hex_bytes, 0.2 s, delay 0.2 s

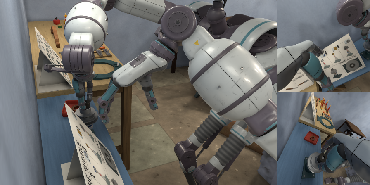R -189 504 833, 1 100 0, 1 0 100, 41, tips 22 27 153, 34 89 155, 9 88 155. L -10 370 575, 0 100 0, 92 0 39, 119, tips 22 14 152, 30 -130 154, 6 -130 154. Base. Camera 703, 2 48 88, 100 -4 0

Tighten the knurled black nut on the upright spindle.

7FF8088098037E52BA9D8800800800800800800800800800800800800800800800000800800800800800800800800800800800800
